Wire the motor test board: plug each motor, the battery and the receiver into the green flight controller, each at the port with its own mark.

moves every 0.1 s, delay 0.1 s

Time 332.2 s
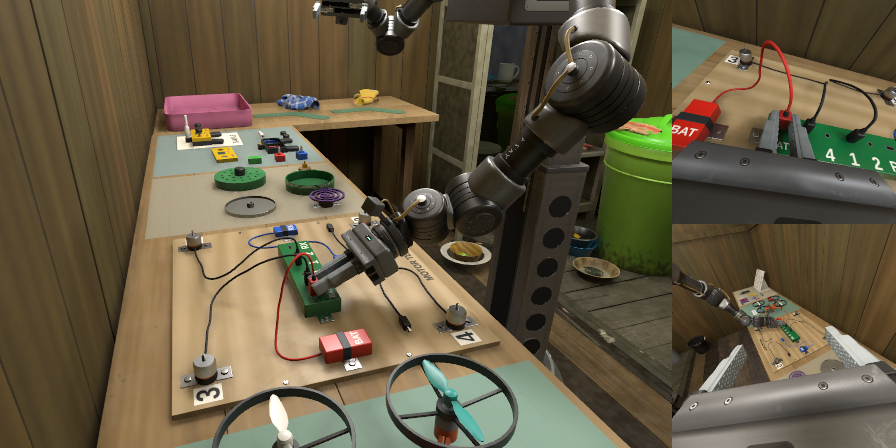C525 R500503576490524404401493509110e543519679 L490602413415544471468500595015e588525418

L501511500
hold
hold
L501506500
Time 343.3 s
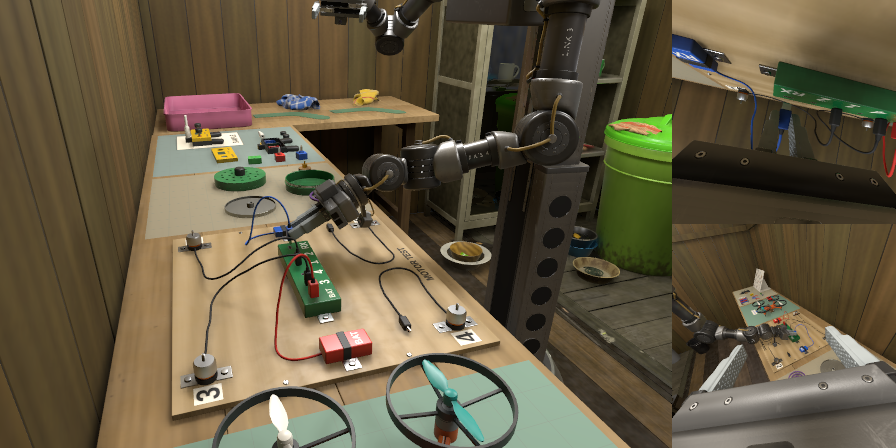C525 R499503575490525404401493509110e543519679 L476599456417548473531500405015e597555468

L500507500
L500506500
L500506500
L500505500
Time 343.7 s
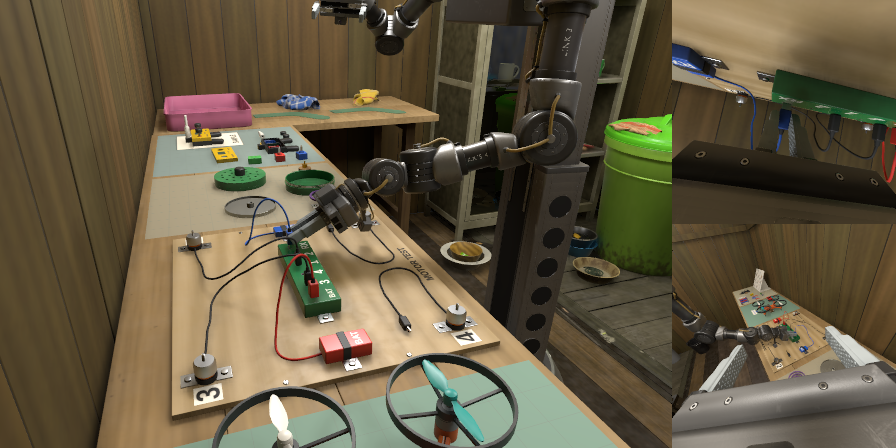C525 R499504575490525404401493509110e543519679 L476601455417548473531500405015e596555468

L501504500
hold
L500504500
hold
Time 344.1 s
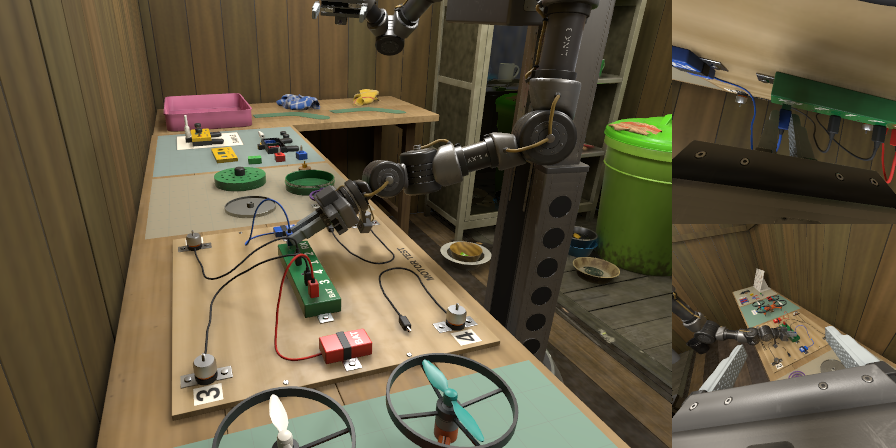C525 R499503575490525404401493509110e543519679 L476602455416547473531500405015e596555469

hold
L500505500
L501507500
L501509500
L501511500
L500512500
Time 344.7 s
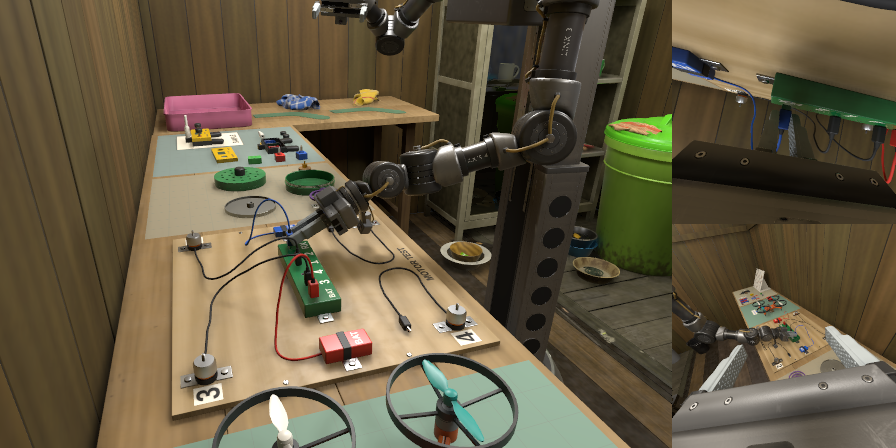C525 R499503575490525404401493509110e543519679 L476602456416546473531500405015e596555469

L500513500
hold
hold
hold
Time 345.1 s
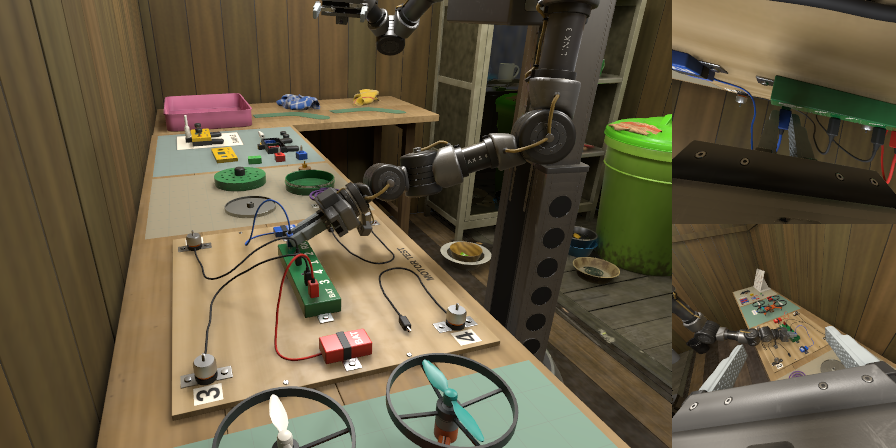C525 R500503576490525404401493509110e543519679 L476602456415545472531500405015e596555469

hold
hold
L501506500
L500504500
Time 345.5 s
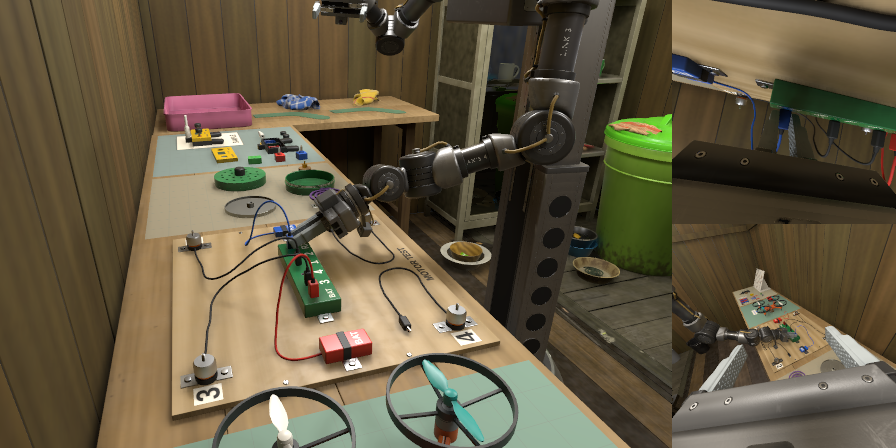C525 R500503575490525404401493509110e543519679 L476603456416546472531500405015e595555469

L500501500
L500498500
hold
hold
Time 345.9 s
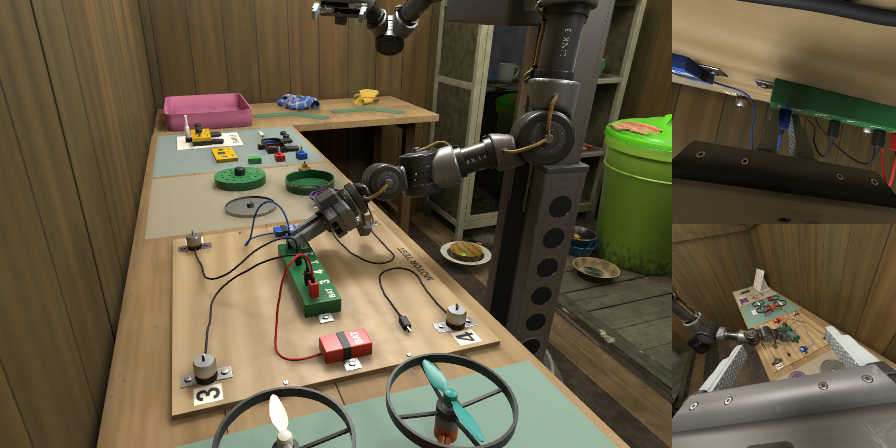C525 R499504575490525404401493509110e543519679 L476603456417548473531500405015e596555469

hold
L501498500500500500512
hold
hold
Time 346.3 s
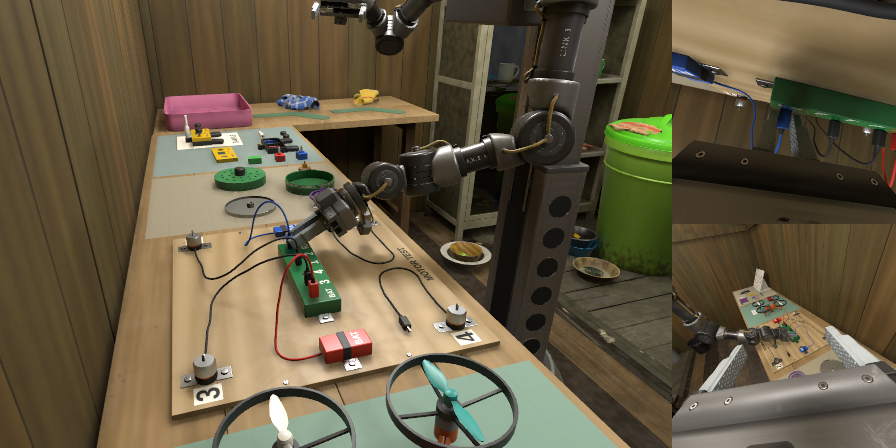C525 R499503575490525404401493509110e543519679 L476603455417548473531500405026e596555469

hold
L501500501
L505497502
L512493505
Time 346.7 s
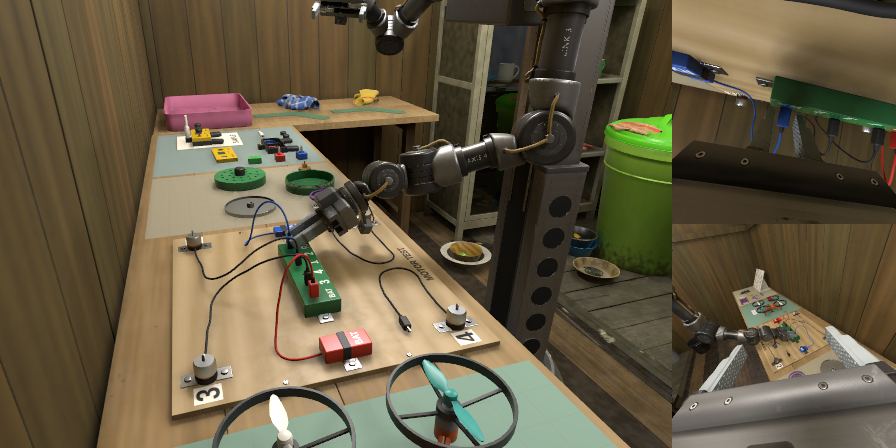C525 R499503575490525404401493509110e543519679 L476603456417548473531500405027e596555469

L522487509499502500500
L529484514499504499500e532499491
L527485514498512497500
L521489513497520495500
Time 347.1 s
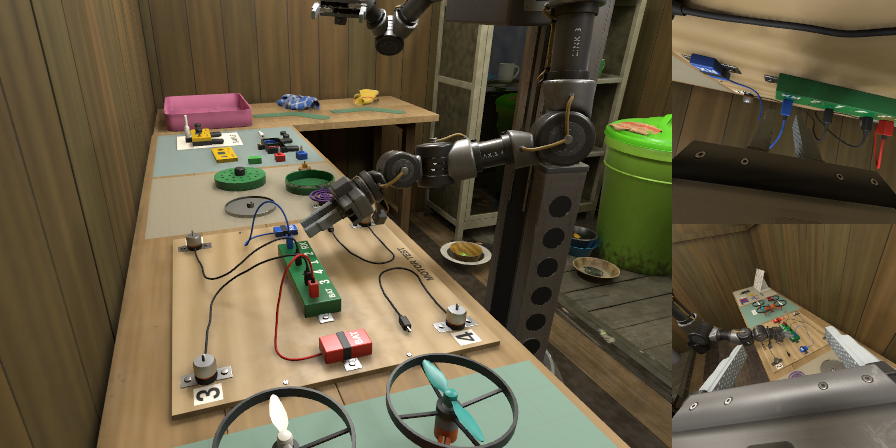C525 R499504575490525404401493509110e543519679 L485598460416549476528499404027e604555468

L515493511496526493500
L513495513496527492500
L512496514496527492500
L511496516496527492500
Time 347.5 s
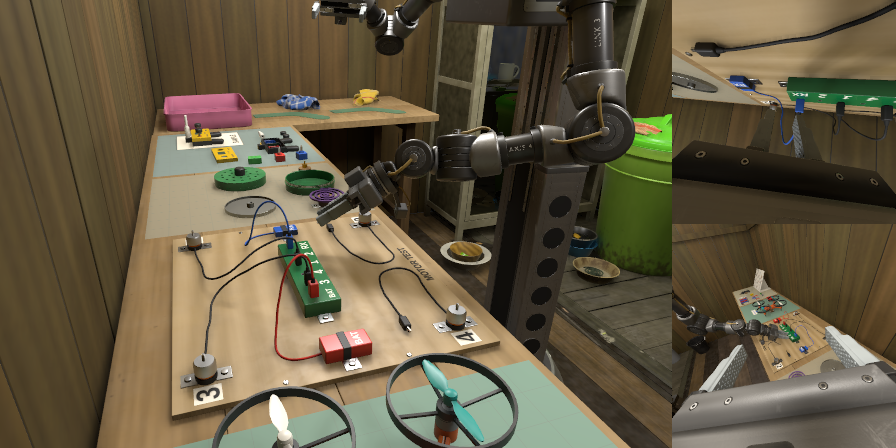C525 R499503575490525404401493509110e543519679 L491595465417556500495493400027e611550451

L509497517496527492500
L507498517496527492500
L506500518496528492500
L505501517496528492500
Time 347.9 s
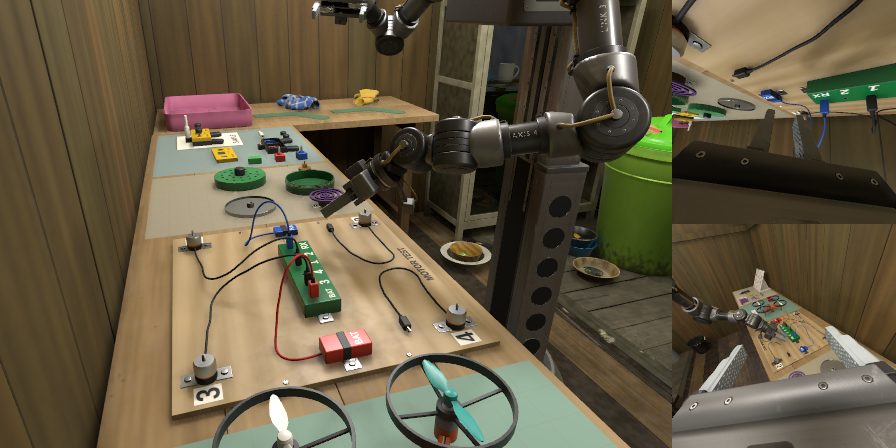C525 R499503575490525404401493509110e543519679 L495594472428565524460489409027e607542436

L504502518496527492500
L503503518496527491500
L502506518496527491500
L501508516496527491500
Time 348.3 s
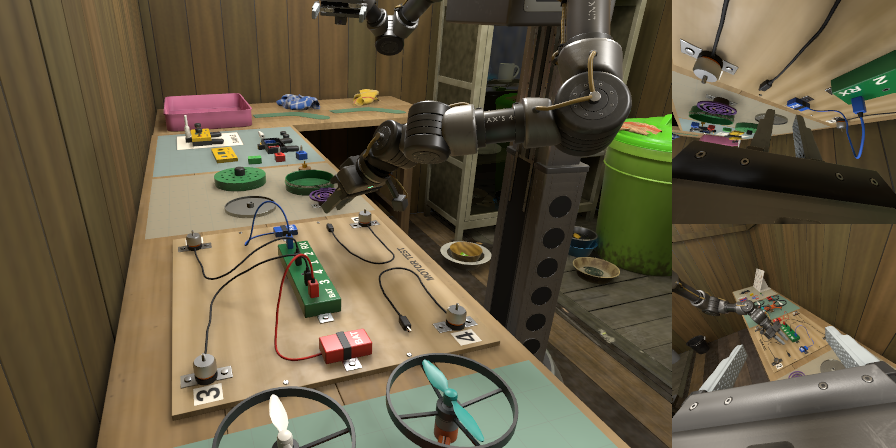C525 R499503575490525404401493509110e543519679 L496595479447573543430491429027e594536428

L501510515496527492500
L500511514496526492500
L500513512496523493500
L500513510496520494500
